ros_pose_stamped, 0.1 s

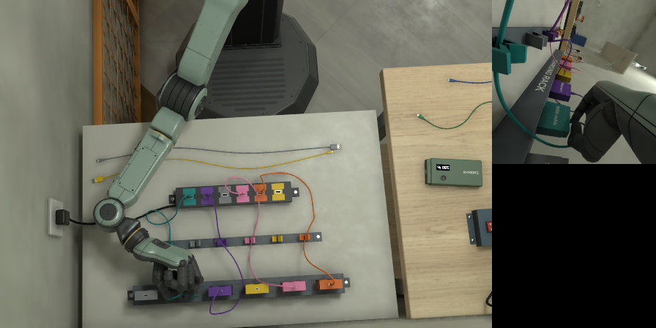R 870 -201 961, 96 17 -24, -10 95 28, 0, tips 20 48 127, 25 64 131, 8 54 76, -14 52 68. Base. Camera 818 -55 2269, -20 1 -98, 5 100 0
pose: {position: {x: 0.8702, y: -0.2014, z: 0.9612}, orientation: {x: 0.045, y: 0.786, z: 0.144, w: 0.599}}
gripper: {position: 0.0000}
thumb: {thumb_x: 0.0197, thumb_y: 0.0484, thumb_z: 0.1270}
index: {index_x: 0.0248, index_y: 0.0642, index_z: 0.1313}
middle: {middle_x: 0.0080, middle_y: 0.0537, middle_z: 0.0760}
ring: {ring_x: -0.0138, ring_y: 0.0516, ring_z: 0.0677}
base: {forward: 0.0000, left: 0.0000, turn_left: 0.000}

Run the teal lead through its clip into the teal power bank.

pose: {position: {x: 0.8705, y: -0.2015, z: 0.9595}, orientation: {x: 0.046, y: 0.786, z: 0.144, w: 0.599}}
gripper: {position: 0.0031}
thumb: {thumb_x: 0.0228, thumb_y: 0.0378, thumb_z: 0.1290}
index: {index_x: 0.0238, index_y: 0.0743, index_z: 0.1307}
middle: {middle_x: 0.0080, middle_y: 0.0528, middle_z: 0.0852}
ring: {ring_x: -0.0138, ring_y: 0.0500, ring_z: 0.0765}
